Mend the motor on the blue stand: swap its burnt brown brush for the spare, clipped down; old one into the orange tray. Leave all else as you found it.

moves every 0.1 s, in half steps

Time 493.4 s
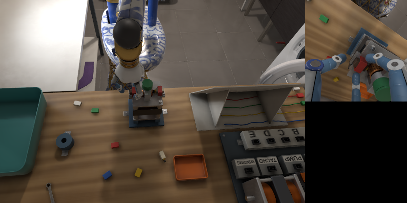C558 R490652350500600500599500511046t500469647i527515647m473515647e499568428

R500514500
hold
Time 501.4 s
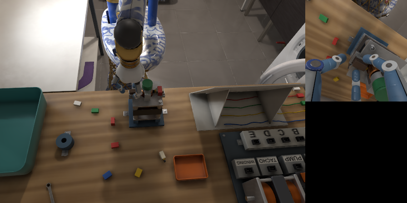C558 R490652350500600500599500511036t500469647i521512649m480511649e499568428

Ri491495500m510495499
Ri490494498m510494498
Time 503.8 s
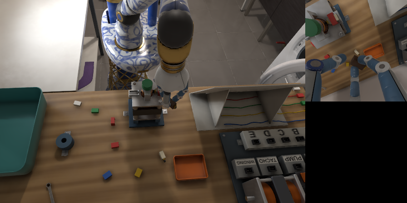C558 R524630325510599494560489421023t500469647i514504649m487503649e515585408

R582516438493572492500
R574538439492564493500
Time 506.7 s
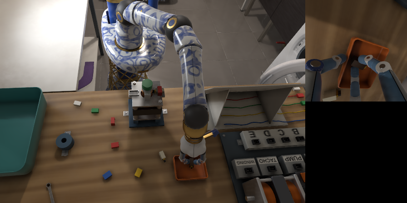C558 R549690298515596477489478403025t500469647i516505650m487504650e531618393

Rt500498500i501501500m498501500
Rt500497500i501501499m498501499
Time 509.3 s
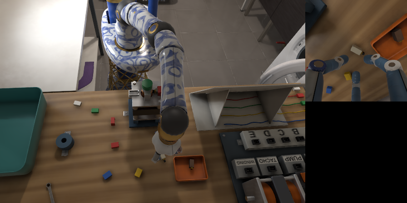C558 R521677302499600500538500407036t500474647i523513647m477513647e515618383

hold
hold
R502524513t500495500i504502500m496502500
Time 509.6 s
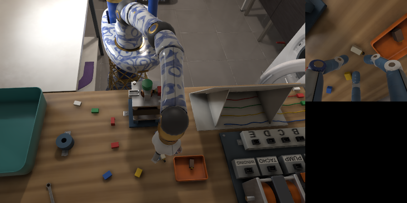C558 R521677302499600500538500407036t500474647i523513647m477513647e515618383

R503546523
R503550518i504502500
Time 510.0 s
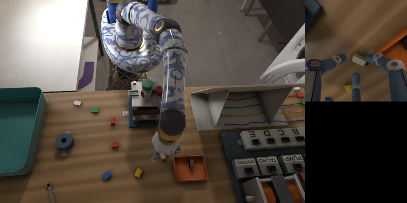C558 R521687305500600500538500407045t500469647i527515647m474515647e520617386

R501526503
R501514503
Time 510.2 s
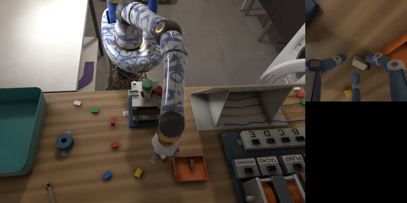C558 R521691305499600500538500407046t500469647i527515647m474515647e521618386

R500504500
hold
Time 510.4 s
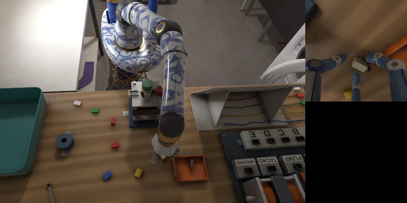C558 R521691305499600500538500407046t500469647i527515647m474515647e521618386

hold
R500498500i491495500m508495500
Ri493496502m507496502
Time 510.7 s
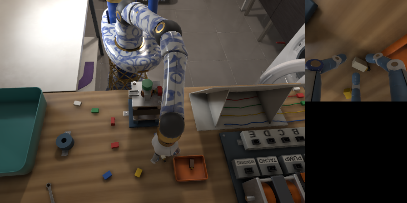C558 R521691305499600500538500407044t500469647i526515647m475514647e521618386

Ri493496502m507496502
Ri493496501m507496501
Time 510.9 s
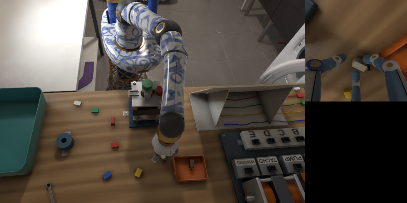C558 R521691305499600500538500407036t500469647i521512648m479512649e521618386

Ri491495500m509495499
Ri490494499m510494498
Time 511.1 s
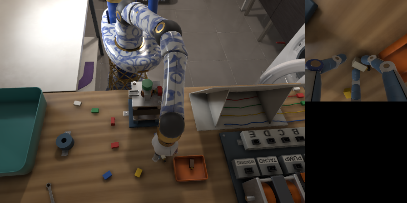C558 R521691305499600500538500407030t500469647i516509649m484509649e521618386

Ri491495498m509495498
Ri488494496m511495497
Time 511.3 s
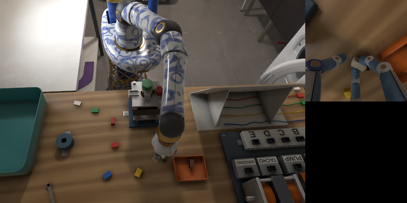C558 R521691305499600500538500407025t500469647i514507649m486506649e521618386

Ri487494495m513496496
Ri487496495m514497496
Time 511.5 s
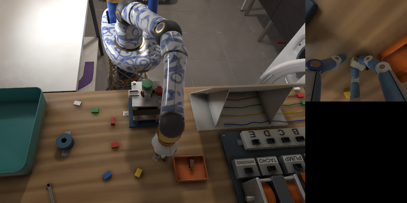C558 R521691305499600500538500407024t500469647i514505649m486504649e521618386

Rm513499495
Ri487499495
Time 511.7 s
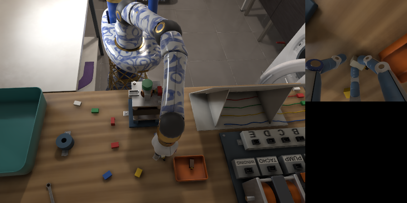C558 R521691305499600500538500407023t500469647i514504649m487504649e521618386

R500498500
R500486500
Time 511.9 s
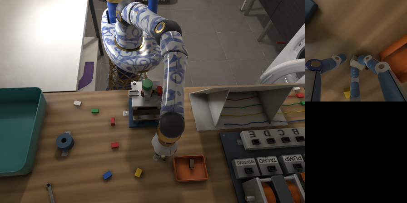C558 R521690305499600500538500407023t500469647i514504649m487504649e521618386

R499470502
R498452508
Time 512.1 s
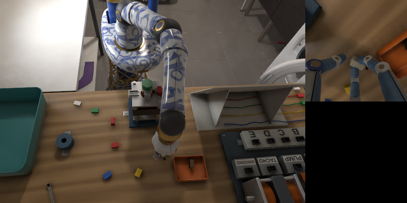C558 R521686305499600500538500407023t500469647i514504649m487504649e521617386

R497434512
R495414516e497464517
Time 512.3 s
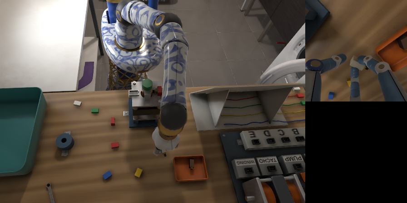C558 R521678307500600500538500407023t500469647i514504649m487504649e520613388

R494398518e494460519
R495392520e487458518
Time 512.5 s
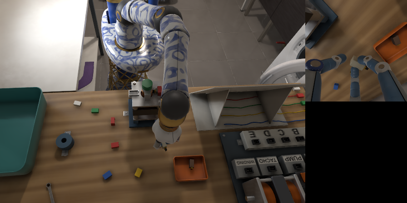C558 R520667309500600499538499407024t500469647i514504649m487504649e520608390

R494390522e482462515
R493390521e478466510
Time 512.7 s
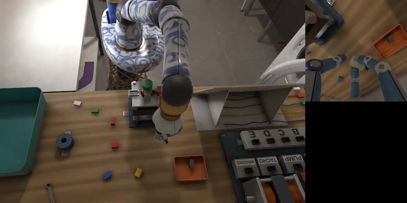C558 R519654312500600499538499407024t500469647i514504649m487504649e518603392

R491392525503496499500e474468508
R479402536503480499500e479458525
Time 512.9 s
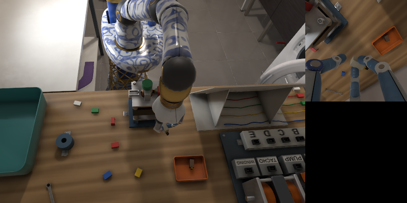C558 R518643315500600499541500409024t500469647i514504649m487504649e516599394

R465416549500462500500
R452442560500444500500
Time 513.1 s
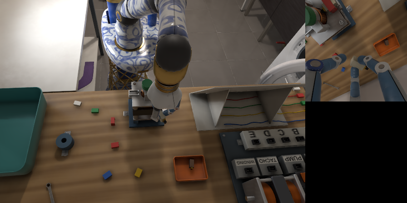C558 R514634321500600499556499417024t500469647i514504649m487504649e514593399

R443470567502432501500
R440488569502428501500
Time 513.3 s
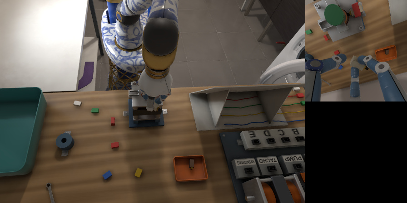C558 R507632328501600499576499435023t500469647i514504649m487504649e513585407

R440496569501426503500
R442500568501426503500e467448569
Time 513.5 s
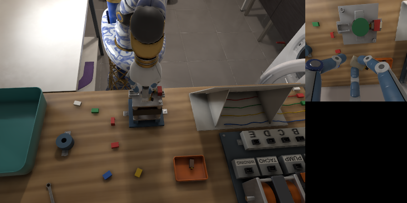C558 R501632336501600498591499459023t500469647i514504649m487504649e509577415

R443504567503428502500
R447508560503436502500
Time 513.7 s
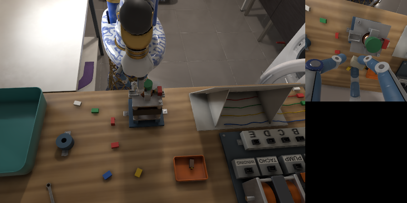C558 R495633343501600499599499484023t500469647i514504649m487504649e505572423

R455516550501446503500
R470532536501460503500
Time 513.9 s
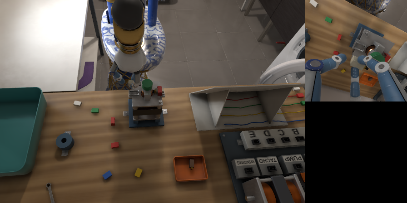C558 R490635348501600499600499503023t500469647i514504649m487504649e500569428

R483546522502476501500
R492546509502488501500
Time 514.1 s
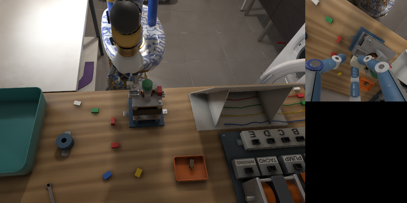C558 R489641350500600500599500510023t500469647i514504649m487504649e498568430

R502536504
R508530502
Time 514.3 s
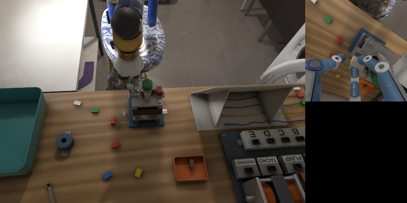C558 R490645350500600500599500511023t500469647i514504649m487504649e498568430

R511524502
R506512501
